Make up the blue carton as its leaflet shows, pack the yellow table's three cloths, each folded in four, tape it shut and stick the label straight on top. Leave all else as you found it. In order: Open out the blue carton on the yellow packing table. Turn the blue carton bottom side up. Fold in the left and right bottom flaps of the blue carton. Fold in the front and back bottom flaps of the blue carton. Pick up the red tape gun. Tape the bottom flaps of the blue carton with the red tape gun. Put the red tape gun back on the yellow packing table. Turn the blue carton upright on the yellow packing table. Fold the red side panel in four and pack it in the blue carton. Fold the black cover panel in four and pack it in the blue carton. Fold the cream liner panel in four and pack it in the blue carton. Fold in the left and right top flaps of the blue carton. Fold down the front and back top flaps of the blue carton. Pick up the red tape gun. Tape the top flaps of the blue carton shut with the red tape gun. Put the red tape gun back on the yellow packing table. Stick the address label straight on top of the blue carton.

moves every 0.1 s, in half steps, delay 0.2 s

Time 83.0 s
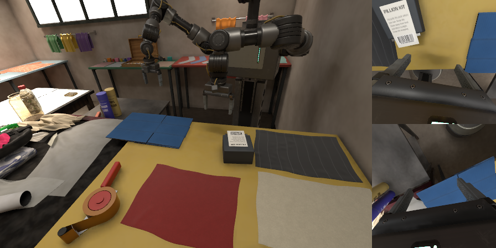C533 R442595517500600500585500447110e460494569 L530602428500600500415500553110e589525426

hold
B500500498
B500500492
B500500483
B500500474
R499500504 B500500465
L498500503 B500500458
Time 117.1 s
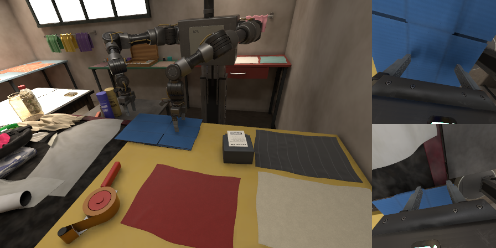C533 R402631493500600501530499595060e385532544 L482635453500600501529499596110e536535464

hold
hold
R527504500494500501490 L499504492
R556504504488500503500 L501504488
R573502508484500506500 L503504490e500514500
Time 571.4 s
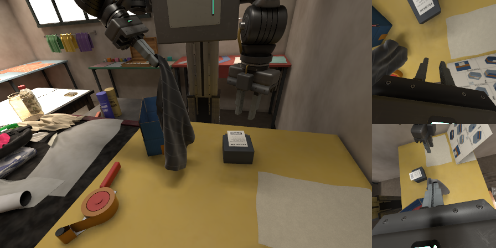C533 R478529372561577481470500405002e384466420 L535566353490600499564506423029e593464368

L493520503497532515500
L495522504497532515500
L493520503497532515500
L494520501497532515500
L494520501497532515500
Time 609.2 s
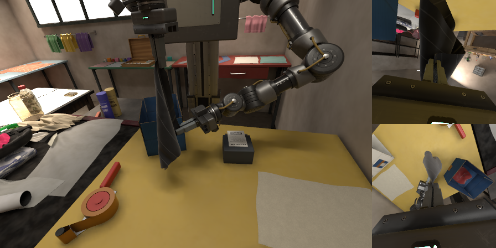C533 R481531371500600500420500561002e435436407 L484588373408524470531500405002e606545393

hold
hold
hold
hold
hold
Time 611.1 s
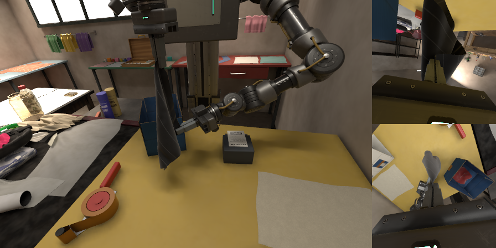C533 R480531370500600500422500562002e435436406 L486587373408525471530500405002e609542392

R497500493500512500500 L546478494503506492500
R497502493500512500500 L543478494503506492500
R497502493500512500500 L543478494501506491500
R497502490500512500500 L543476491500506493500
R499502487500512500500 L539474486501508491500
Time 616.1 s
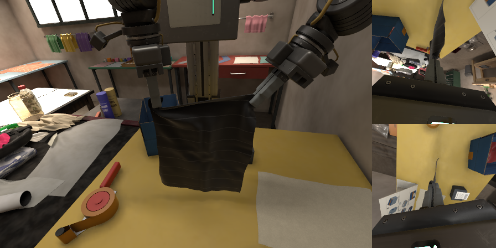C533 R479545339501600500478501597002e453459396 L533547337439579503496500400002e622478377

hold
hold
hold
hold
hold
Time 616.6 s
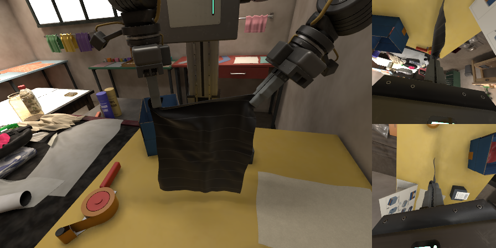C533 R479545339501600500478501597002e453459396 L533547337439579503496500400002e622478377

hold
hold
hold
hold
hold
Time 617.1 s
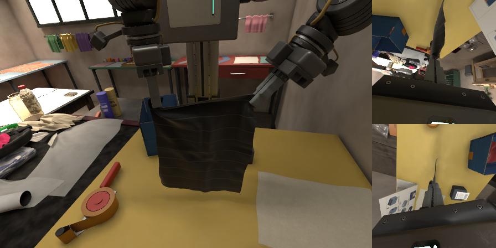C533 R479545339501600500478501597002e453459396 L533547337439579503496500400002e622478377

hold
hold
hold
hold
hold
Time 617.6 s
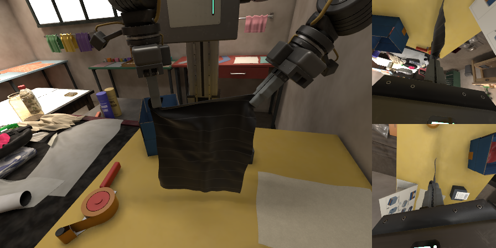C533 R479545339501600500478501597002e453459396 L533547337439579503496500400002e622478377

hold
R496498499 L503496500
R496492492 L503482492498500499500
R497486483 L503466482500500497500
R498482479 L501456478499500494500
R498482479 L501454478
R498484479 L501456478499500494500
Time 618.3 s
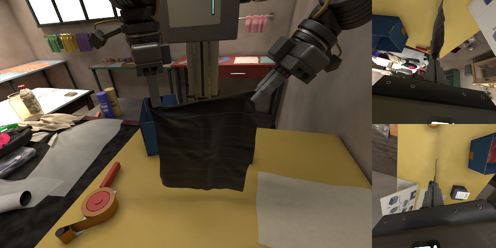C533 R480543337501600500478500597002e457459396 L533543335440580503496500400002e620474376

R500484480 L500458480
R498488486 L499472487500500497500
L502488494
hold
hold
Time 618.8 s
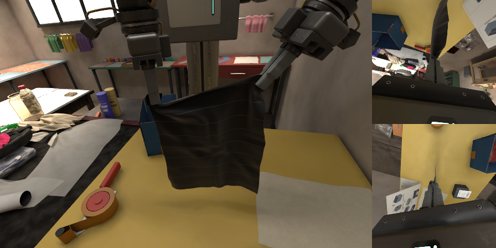C533 R480539332501600500478501597002e464461396 L533534330443582502496500400002e616468375

hold
L502498501
hold
hold
R496502502 L503500500
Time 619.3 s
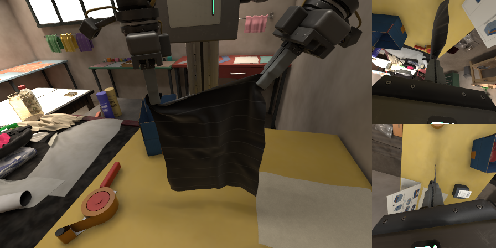C533 R480539332500600499478501597002e464461396 L533534330443582502496500400002e616468375

R496512502e502510501 L503510500e502506501
R496528502e502528501 L502528501e502522501
R496546502e500544500 L502544501e502540501
R496556499e498550499 L501554498e503552500
R494558501e498550499 L501556498e503552500
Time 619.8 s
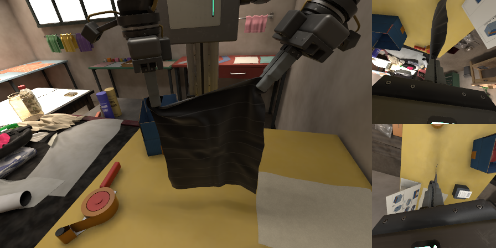C533 R480544332500600499478501597002e464466396 L533539330443582502496500400002e616472375

R494550501e500546500 L502548501e503548500
R496544502e500542500 L502542501e503544502
R496540502e502542501 L502538501e503542502
R496534502e503540502 L502532501e503540502
L502516501
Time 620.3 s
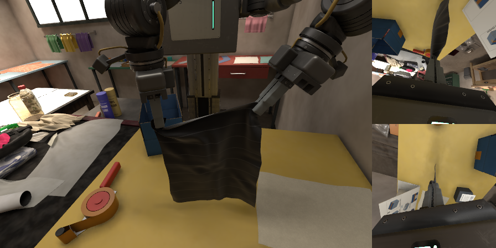C533 R480556332500600500478501597002e464478396 L533551330443582502496500400002e616485375

hold
hold
R495502504
hold
hold
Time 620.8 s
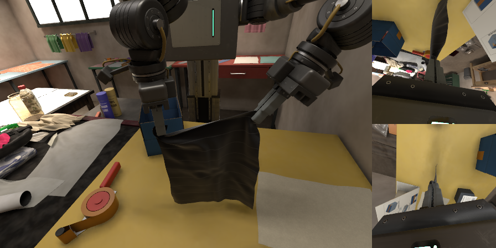C533 R480559332500600499478501597002e464481396 L533554330443582502496500400002e616487375

hold
hold
hold
R495516511 L503514510
R494530518 L503530517
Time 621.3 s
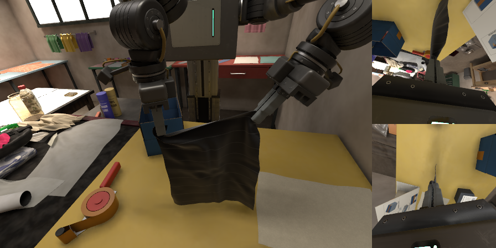C533 R480559332500600500478501597002e464481396 L533554330443582502496500400002e616487375

R493538524502502501500 L502538521
R491536526 L504534522
R494534533 L506532529
R496530536500500503500 L504530535
R495526541 L505526541
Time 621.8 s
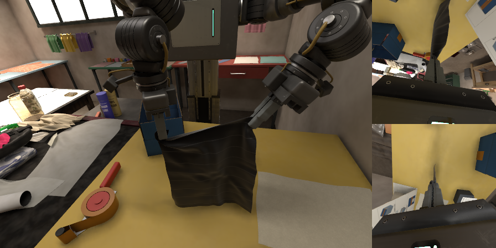C533 R480566337501600500478500598002e455482395 L533561334443582502496500400002e619492376

R496526544 L507524542
R497524542 L507524542
R497524542 L504524542
R497526542 L504524542
R494528543 L505526541
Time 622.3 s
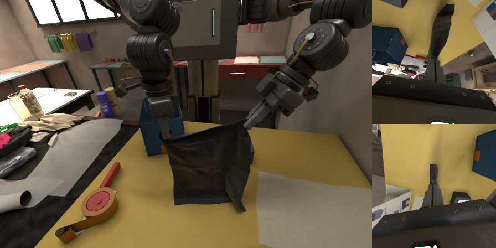C533 R481573348500600500478500598002e445481395 L533568345443582502496500400002e624496378

R495530541 L505528541
R495532538 L504530540
R496532536 L503532537
R495534538 L504534535
R495536538e488512499 L504532535
